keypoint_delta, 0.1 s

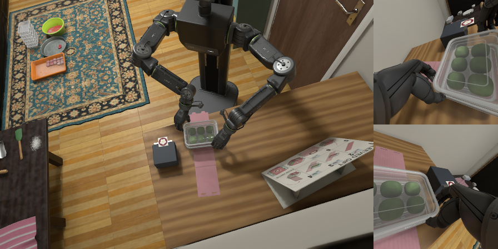R -118 1169 540, 13 99 -11, -64 0 -77, 38, tips 12 14 104, 17 65 106, 3 63 106, -10 58 102, -23 60 92. L 44 1169 448, -14 98 11, 64 0 77, 36, tips 11 -14 104, 17 -64 105, 4 -62 105, -11 -58 102, -23 -60 92. Base. Camera 2049, -9 90 42, 100 9 0

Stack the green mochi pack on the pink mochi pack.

R501500500496501496502501503t500500500m500500500r500501500l500501500 L500500500497499497502499504t500500500i501499500m500501500r500500500l500500500 B500500500
